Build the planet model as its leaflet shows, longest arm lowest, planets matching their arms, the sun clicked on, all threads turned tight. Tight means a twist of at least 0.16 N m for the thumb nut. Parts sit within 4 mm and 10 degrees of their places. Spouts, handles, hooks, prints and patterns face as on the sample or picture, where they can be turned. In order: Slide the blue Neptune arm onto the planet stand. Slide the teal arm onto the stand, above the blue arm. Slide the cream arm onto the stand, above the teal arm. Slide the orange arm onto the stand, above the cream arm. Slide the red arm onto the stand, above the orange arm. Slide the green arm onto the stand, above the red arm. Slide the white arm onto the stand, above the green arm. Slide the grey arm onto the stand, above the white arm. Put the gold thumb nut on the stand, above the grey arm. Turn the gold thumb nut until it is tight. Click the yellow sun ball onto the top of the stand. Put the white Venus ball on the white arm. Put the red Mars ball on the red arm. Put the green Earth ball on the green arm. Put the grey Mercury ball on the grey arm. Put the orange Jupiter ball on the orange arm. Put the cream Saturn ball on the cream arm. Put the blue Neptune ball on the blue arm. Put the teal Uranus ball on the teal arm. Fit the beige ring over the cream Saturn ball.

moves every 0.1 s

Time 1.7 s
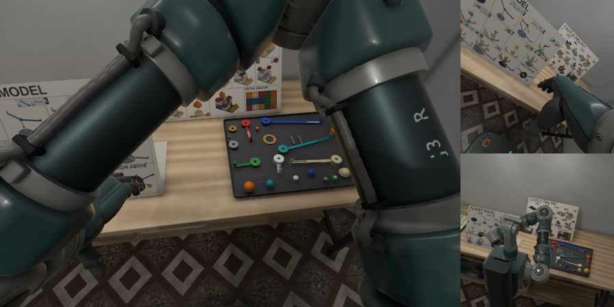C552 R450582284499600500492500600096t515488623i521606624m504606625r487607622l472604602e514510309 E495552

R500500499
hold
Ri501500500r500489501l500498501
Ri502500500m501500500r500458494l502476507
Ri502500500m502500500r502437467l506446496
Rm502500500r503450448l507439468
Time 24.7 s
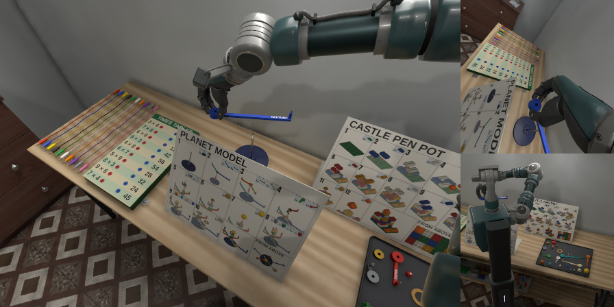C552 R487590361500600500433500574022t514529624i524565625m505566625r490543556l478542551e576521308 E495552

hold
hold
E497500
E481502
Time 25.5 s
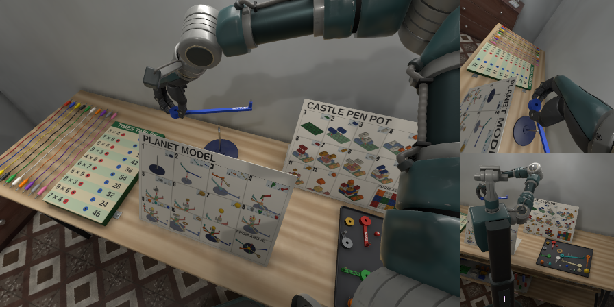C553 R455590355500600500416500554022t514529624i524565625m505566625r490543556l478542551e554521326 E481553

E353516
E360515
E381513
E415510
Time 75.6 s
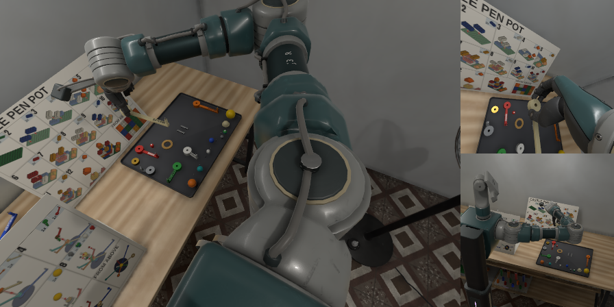C558 R422612362500600500439500579022t517529624i524565625m506566625r490543556l478542551e520555357 E438558

B503480577
B503480581
B503479585
B504478588
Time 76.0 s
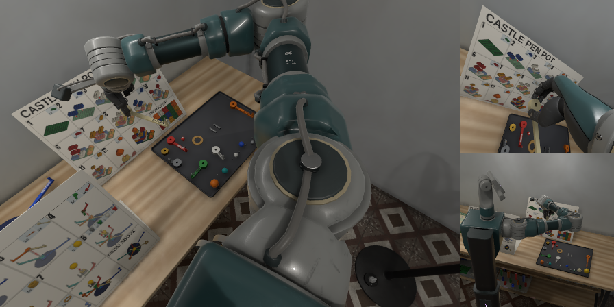C558 R422612362500600500439500579022t517529624i524565625m506566625r490543556l478542551e520555357 E438558

B504477590
Rt500519494 B504477591
B504477591
B504478590
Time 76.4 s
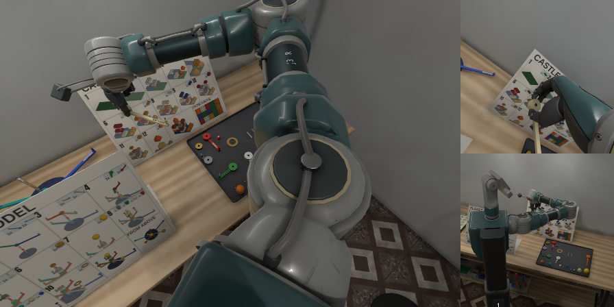C558 R422612362500600500439500579022t516529624i524564625m506566626r490543556l478542551e520555357 E438558

B504478588
B504479586
B504479582
B503480578
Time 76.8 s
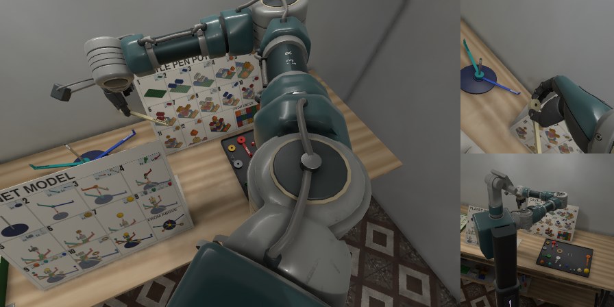C558 R422612362500600500439500579022t516529624i524564625m506566626r490543556l478542551e520555357 E438558

B503481573
B502483568
B502485561
B502487554
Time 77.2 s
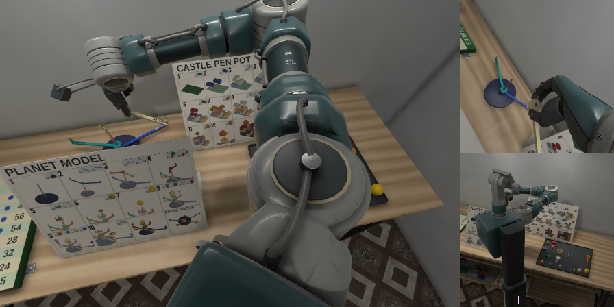C558 R422612362500600500439500579022t516529624i524564625m506566626r490543556l478542551e520555357 E438558

B502488547
B501490539
B501492531
B500494522
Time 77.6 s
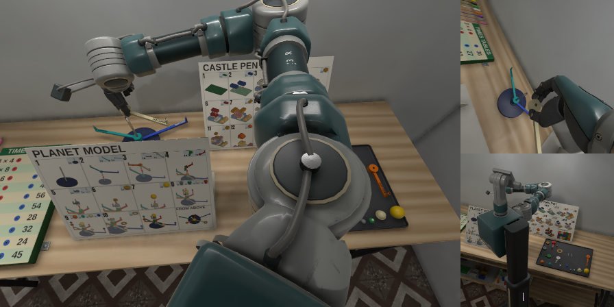C558 R422612362500600500439500579022t516529624i524564625m506566626r490543556l478542551e520555357 E438558

B500496514
hold
Rt500519494
hold
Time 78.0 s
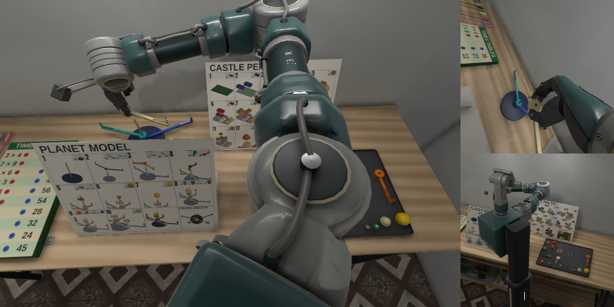C558 R422612362500600500439500579022t516529624i524564625m506566626r490543556l478542551e520555357 E438558

hold
R497502505
R493506513
R488511522500499500500
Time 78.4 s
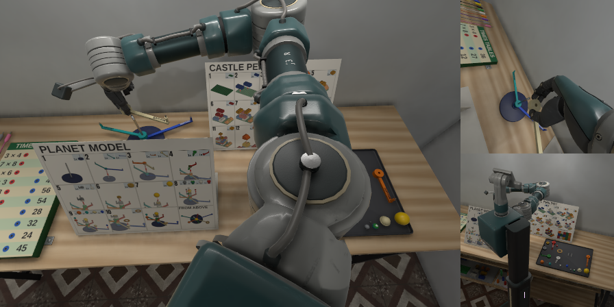C558 R421613364500600500439500579022t515529624i524564625m506566626r490543556l478542551e519556357 E438558

R485514526
R487513523
R492511515m500489495
R497505506
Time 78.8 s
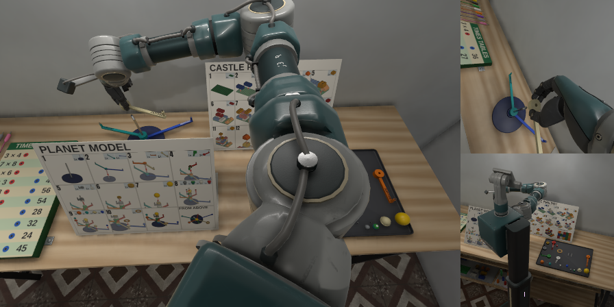C558 R416619373500600500438500578021t515529624i524564625m506566626r490543556l478542551e515558357 E438558

hold
hold
hold
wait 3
R501506498501498500500
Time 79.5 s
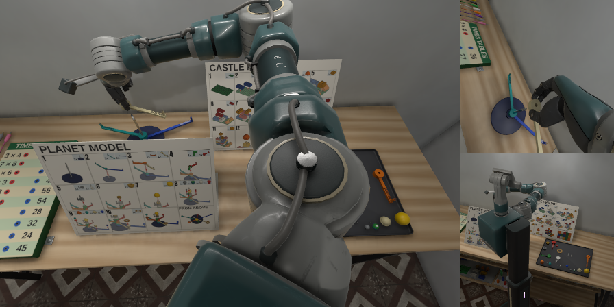C558 R416619374500600500438500578021t515529624i524564625m506566625r490543556l478542551e515558357 E438558

R501514497502497500500
R501519497502497500500
R500518498501498501500
R500515499
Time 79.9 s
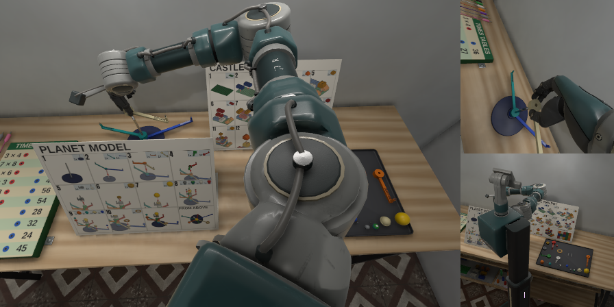C558 R416627374500600502435498576021t515529624i524564625m506566625r490543556l478542551e515560357 E438558

R501512498
R500510498
R501513498
R501518498e495505499
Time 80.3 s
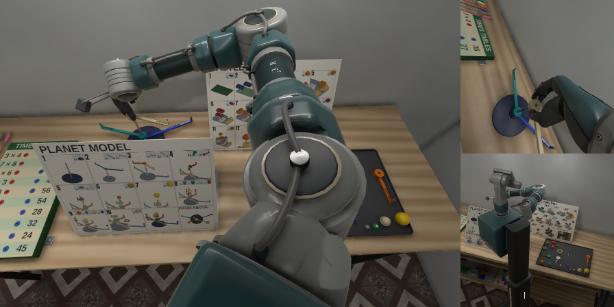C558 R416632374499600502435498576021t515529624i524564625m506566625r490543556l478542551e514562357 E438558

R501523498e495506499
R501523499498500502500e498506499
R502522499496500505500
R503524499493499508500
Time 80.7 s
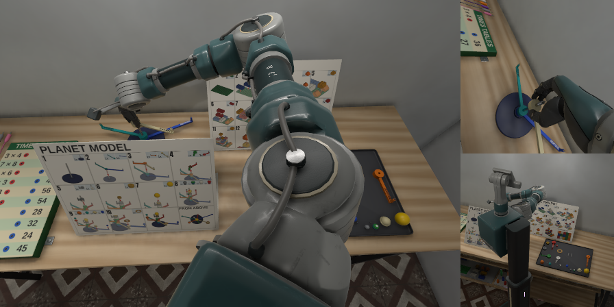C558 R416642374495600499435498576021t514529624i524564625m506567625r490543556l478542551e514565356 E438558

R503529500491499510500
R503529500491500510500
R503526499492500509500
R502519499495500506500
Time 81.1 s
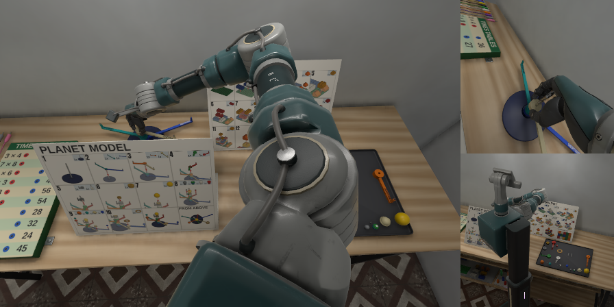C558 R416652374483598487434498575021t514529624i524564625m506567625r490543556l478542551e516569355 E438558

R502514498
R501507498
R501503498
hold
R501502498500500500500
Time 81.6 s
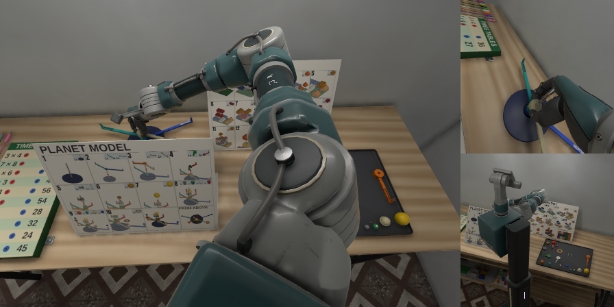C558 R416655374481597486434498576021t514529624i524564625m506567625r490543556l478542551e516571355 E438558

hold
R501501498t501510498i499495499m500494499
R501500499500500500500t500501500i500500501m500499500
R500499500t500499500i500501500m500501500
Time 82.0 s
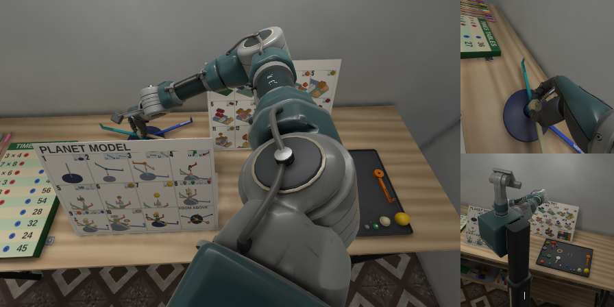C558 R416655374481597486435498576023t515528624i524565626m506567625r490543556l478542551e516571355 E438558

Rt500499500i500501500m500501500
Rt500499499i500502499m500502499
Rt500498500i500503500m500503500
Rt500498500
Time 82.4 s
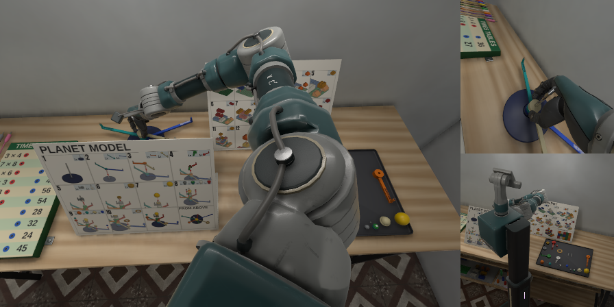C558 R416655375481597486434498576028t515526624i525567625m506570625r490543556l478542551e516571355 E438558

Ri500502500m500501500
R501497499t500499500i500502500r500498502l500499502
R501494498501500499500t500499500r500498506l500499503
R500488498503500497500i499502500r500500505l501497504
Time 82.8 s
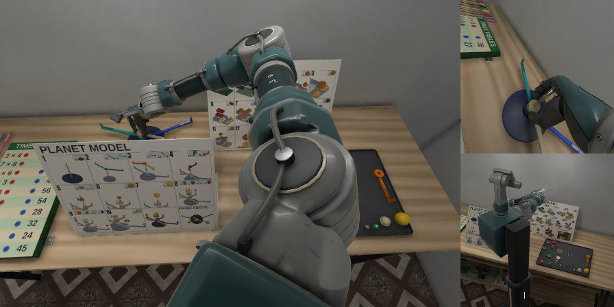C558 R416654375482597487434498576031t514524624i524570625m506570625r490541560l478541554e516571355 E438558

R499481497505500494500r500499503l501499505
R498471496508500491500t501499500m501500501r500500502e494486503
R498465496510500489500r500500502l500500503
R498467496509500490500r500500502
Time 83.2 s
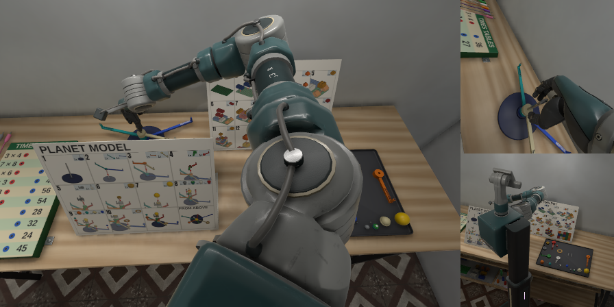C558 R416642374494600498435498576033t515523624i524571625m507571626r490541563l479539558e514566356 E438558

R499473497507500492500r500500502l500500502
R500474498504500495500r500500502
R500470498r500500502
R502467497500498500500
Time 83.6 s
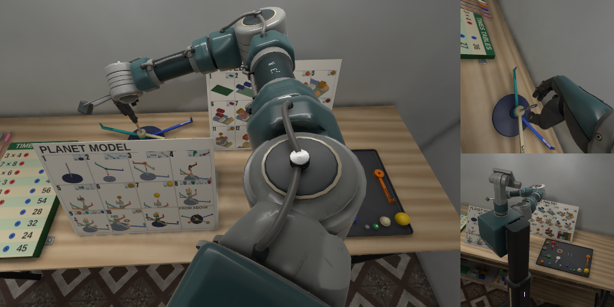C558 R416631374500600502434498575033t515523624i524571625m507571626r490541565l478539560e514562357 E438558

R505468496500494500500
R509473494500488500500
R512480492499483500500
R514485491499480500500
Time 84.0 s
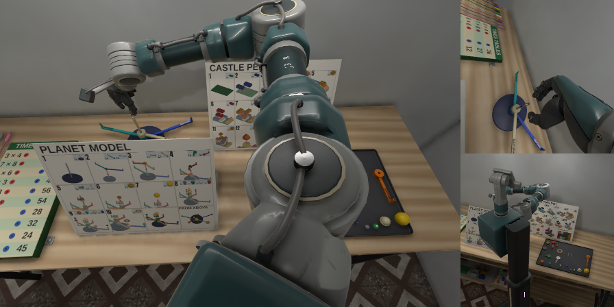C558 R420622372499600502422498563033t515523624i524571625m507571626r490541566l478539560e521558357 E438558

R515488491499480500500
R515489490499480500500
R516490490499480500500
R517491490499479500500
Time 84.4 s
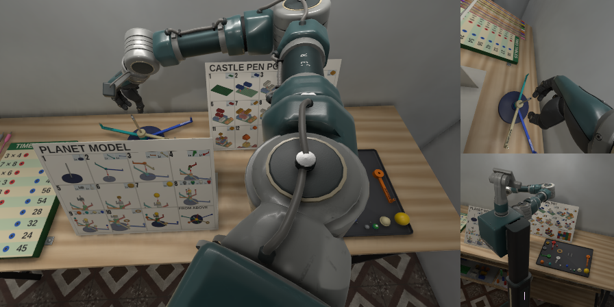C558 R426618369499600501408499539033t515523624i524571625m507571626r490541566l478539560e530556356 E438558

R518492490499479500500
R519492488499479500500
R520492488500480500500
R521492487500480500500
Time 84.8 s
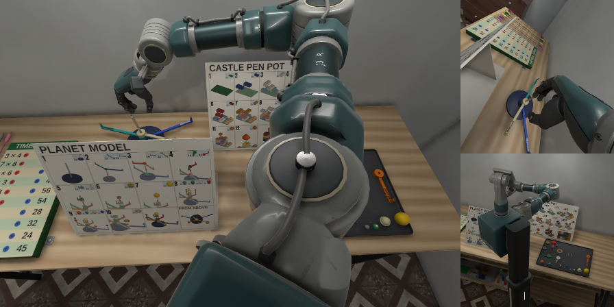C558 R433614365499600501401499512033t515523624i524571625m507571626r490541566l478539560e538554354 E438558

R522492487500480499500
R525493485499479499500
R527493484499480499500
R529494483499481500500
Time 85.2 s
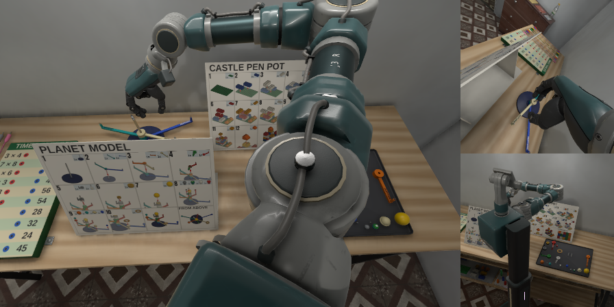C558 R443612359500600500401500484033t515523624i524571625m507571626r490541566l478539560e546553351 E438558

R528495483500484500500
R522500487500488500500
R514503491500493499500
R506504496
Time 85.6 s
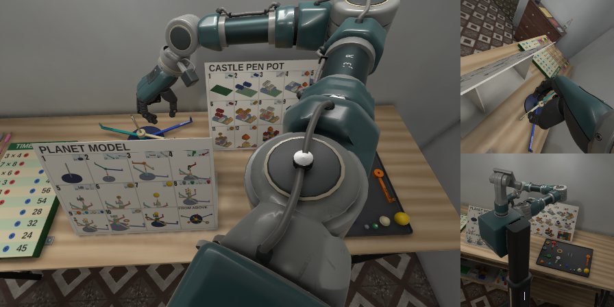C558 R451612355500600501405500470033t515523624i524571625m507571626r490541566l478539560e552551349 E438558

hold
hold
hold
B500500499
B497497491
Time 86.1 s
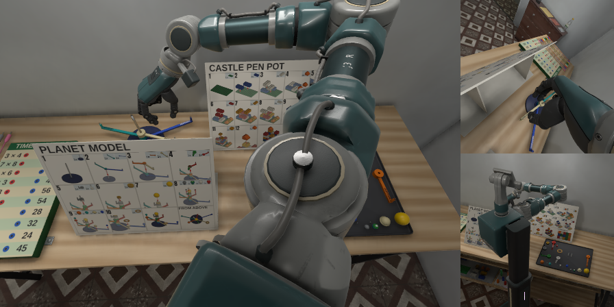C558 R451613355500600500405500470033t515523624i524571625m507571626r490541566l478539560e552551349 E438558

B492492477
B486486459
R504499499500500501500 B481481444
B477477433
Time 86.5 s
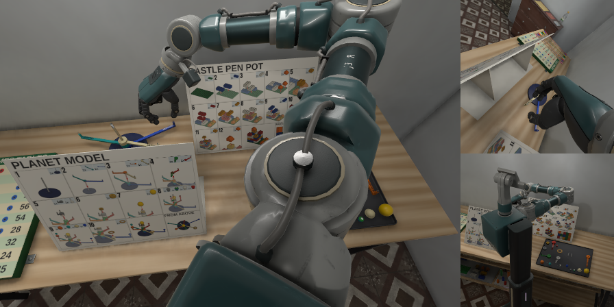C558 R452612355500600500405500470033t515523624i524571625m507571626r490541566l478539560e554551348 E438558

B474475426
B473474423
B474475425
B477478432
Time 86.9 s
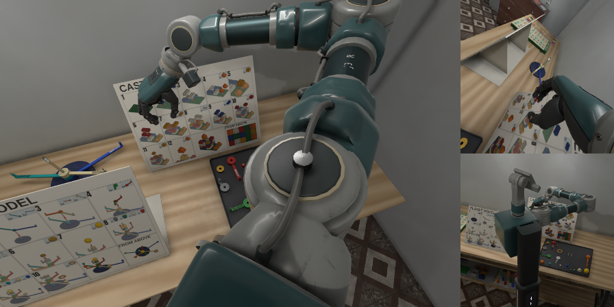C558 R451613355500600500405500470033t515523624i524571625m507571626r490541566l478539560e552551348 E438558

B481481443
B485486457
B491491473
B496496487
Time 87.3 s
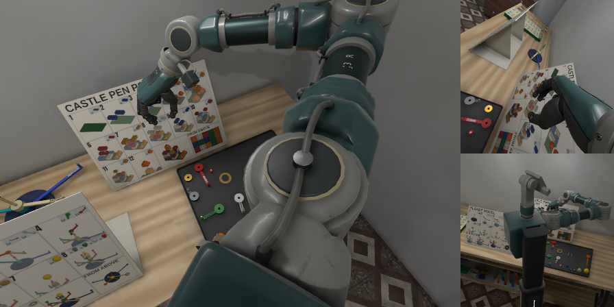C558 R450612355500600500405500470033t515523624i524571625m507570626r490541566l478539560e551551348 E438558

B499495488
B497488476
B494479457
B490472441
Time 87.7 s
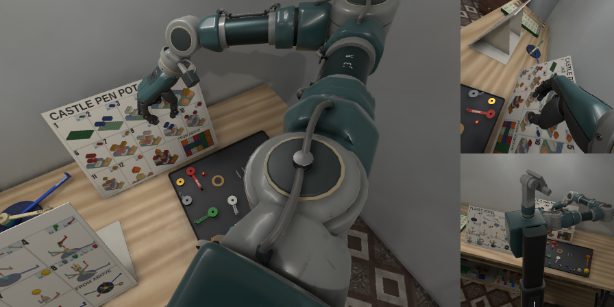C558 R451613355500600501405500470033t515523624i524571625m507571626r490541566l478539560e554551349 E438558

B488467430
B486464425
B486464424
B487466427
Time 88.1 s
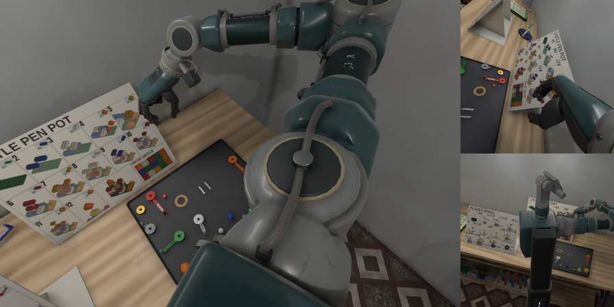C558 R451613355500600500405500470033t515523624i524571625m507570626r490541566l478539560e552551348 E438558

B488470434
B491474445
B493481460
B497489477
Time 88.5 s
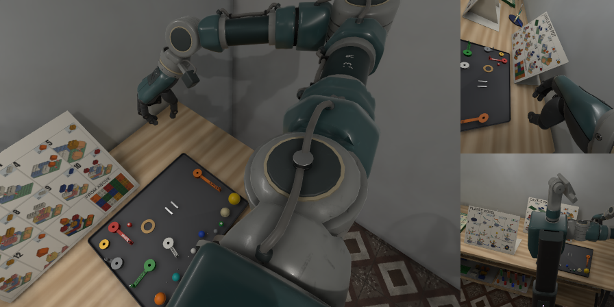C558 R450612355500600500405500470033t515523624i524571625m507570626r490541566l478539560e551551348 E438558

hold
hold
hold
hold
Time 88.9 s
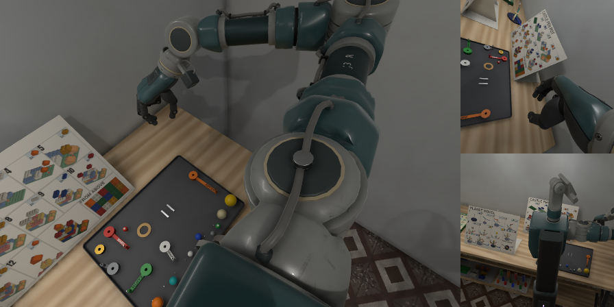C558 R451612355500600500405500470033t515523624i524571625m507570626r490541566l478539560e552551349 E438558

hold
hold
hold
hold
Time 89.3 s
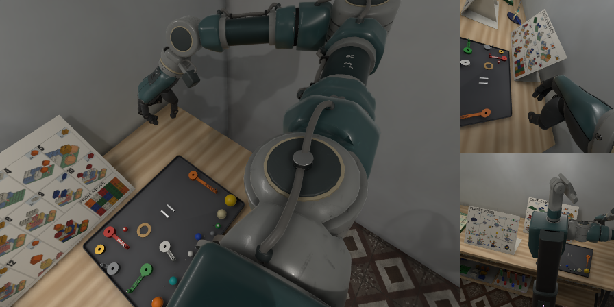C558 R451613355500600500405500470033t515523624i524571625m507570626r490541566l478539560e552551348 E438558

hold
R502503497500497500500
R504508495500493500500
R506515492500487500500
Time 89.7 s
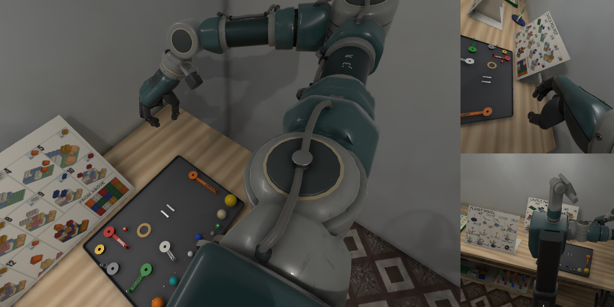C558 R452615354500600500407500464033t515523624i524571625m507570626r490541566l478539560e552551349 E438558

R506519490500483500500
R507522489500481500500
R508523489500481500500
R509523489500481500500
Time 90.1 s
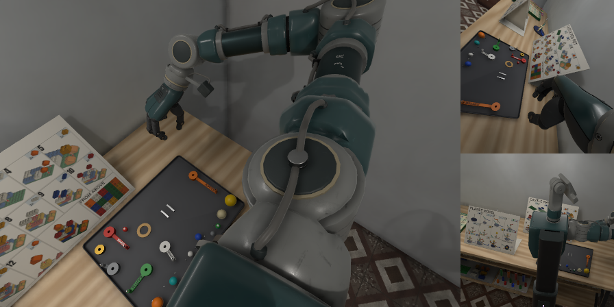C558 R454624350500600500419500441033t515523624i524571625m507570626r490541566l478539560e549553350 E438558

R508523488500481500500
R508523489500480500500
R508523488499480500500
R508523489499481500500
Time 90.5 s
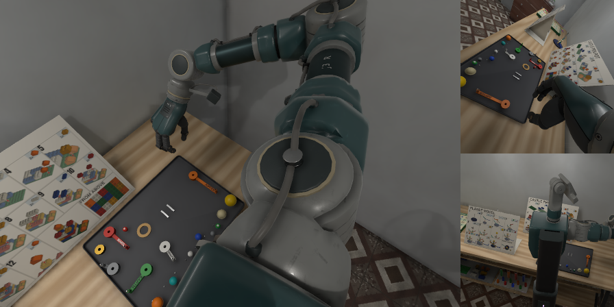C558 R457633346500600500438500422033t515523624i524571625m507570626r490541566l478539560e545555352 E438558

R508523489500481500500
R508523489500481500500
R508523489500480500500
R508524489500480500500
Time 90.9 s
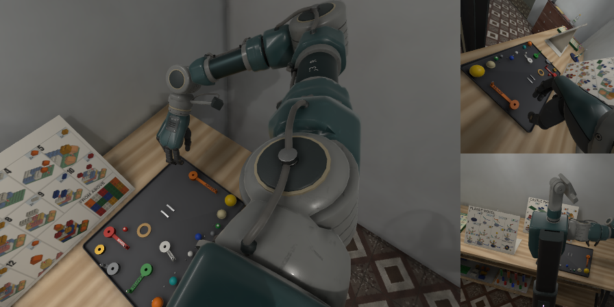C558 R460643343500600500461500408033t515523624i524571625m507570626r490541566l478539560e539559353 E438558

R508524489500481500500
R508524489500482500500
R507522490500483500500
R506519492500486500500e487506502
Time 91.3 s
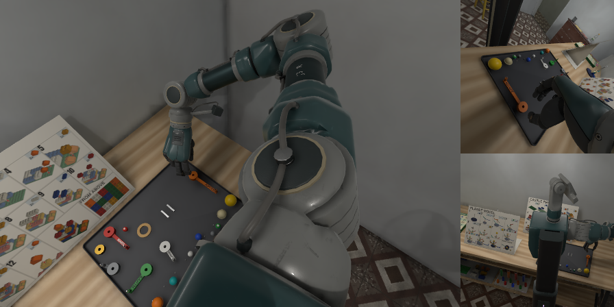C558 R463653339500600500485500401033t515523624i524571625m507570626r490541566l478539560e533563354 E438558

R504514494500490500500
R502507497
hold
hold
hold
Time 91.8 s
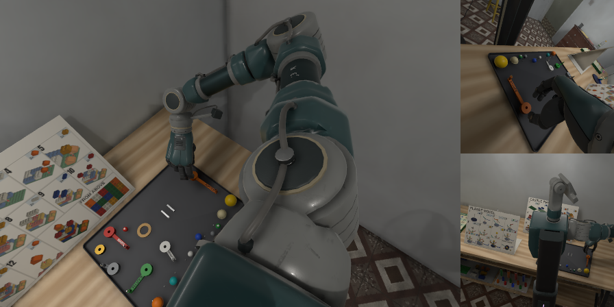C558 R464656338500600500491500400033t515523624i524571625m507570626r490541566l478539560e530564355 E438558

hold
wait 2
R501506499
R501514500
R501520500
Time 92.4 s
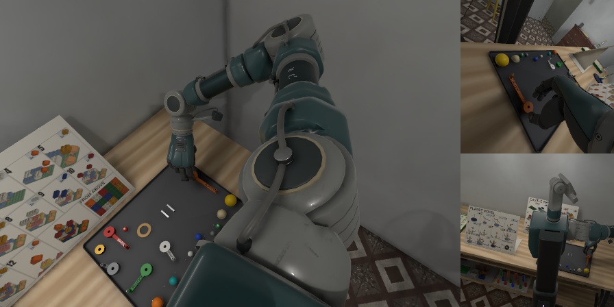C558 R464659338500600500491500400033t515523624i524571625m507570626r490541566l478539560e529565355 E438558

R501521499
R501518499
R501513498
R500506499501500500500
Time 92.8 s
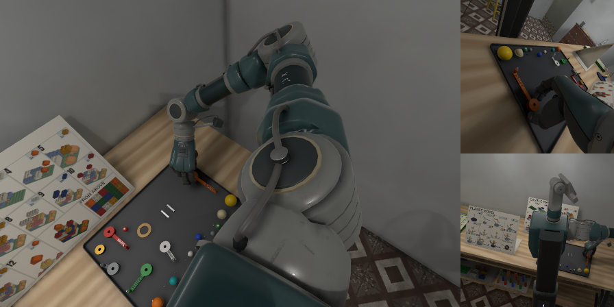C558 R464666338500600500491500400033t515523624i524571625m507570626r490541566l478539560e527569355 E438558

hold
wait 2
Rt500503501i500495500m500494500
hold
Rt500504500i500495500m500494500
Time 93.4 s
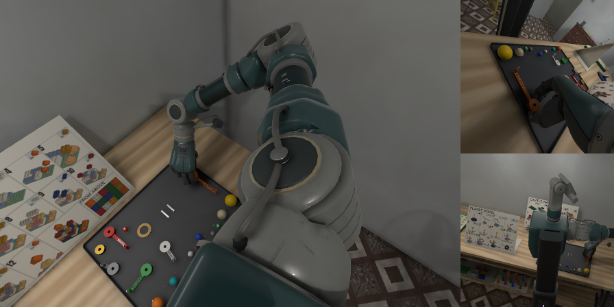C558 R464666338500600500491500400027t515525625i524567625m507566626r490541566l478539560e527569355 E438558

R501500499i500495500
Ri500499500
Rt500508498i500497499m499496498r500500499l500500499
Rt501514496i499495498m499494497r500500497l501500497
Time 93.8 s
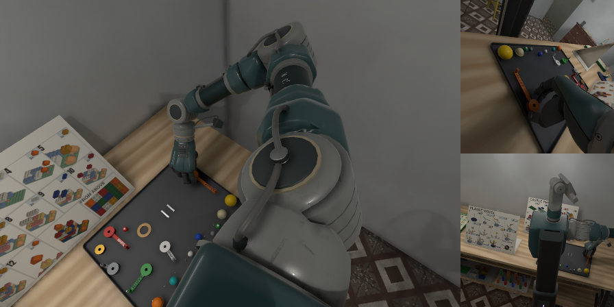C558 R464666339500600500491500400025t515526625i524566626m507565626r490541566l478539560e527569355 E438558

Rt501517496i499494498m499493497
Rt501515496r500500497
Ri499493498r500500497l501500498
Rl500500498
